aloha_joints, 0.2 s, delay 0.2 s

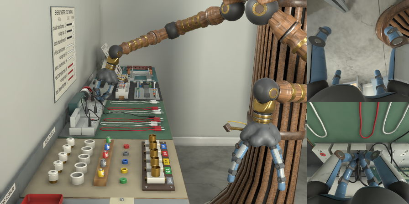R joints 53 73 -105 87 61 -61 -3, 791 -343 63, 31 0 -95, 66 71 22, 8, tips 0 -13 177, 14 0 176, 1 15 177, -14 -1 177. L joints -25 -54 66 129 48 -97 96, 157 598 51, 0 0 -100, 45 -89 0, 195, tips 0 110 179, 110 0 179, 0 -110 179, -110 0 179. Torso joints 459. Base. Camera 550 1700 576, -3 -97 -25, -100 3 3
[-0.440, -0.936, 1.160, 2.258, 0.843, -1.696, 1.682, 1.00, 0.000, 0.110, 0.179, 0.110, 0.000, 0.179, 0.000, -0.110, 0.179, -0.110, 0.000, 0.179, 0.927, 1.279, -1.824, 1.514, 1.068, -1.070, -0.053, 0.04, 0.000, -0.013, 0.177, 0.014, 0.000, 0.176, 0.001, 0.015, 0.177, -0.014, -0.001, 0.177, 0.459, 0.000, 0.000, 0.000]

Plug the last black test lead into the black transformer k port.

[-0.440, -0.937, 1.162, 2.260, 0.844, -1.698, 1.683, 1.00, 0.000, 0.110, 0.179, 0.110, 0.000, 0.179, 0.000, -0.110, 0.179, -0.110, 0.000, 0.179, 0.926, 1.276, -1.825, 1.511, 1.068, -1.071, -0.055, 0.09, 0.000, -0.025, 0.178, 0.023, 0.000, 0.177, 0.000, 0.023, 0.177, -0.023, 0.000, 0.177, 0.459, 0.000, 0.000, 0.000]
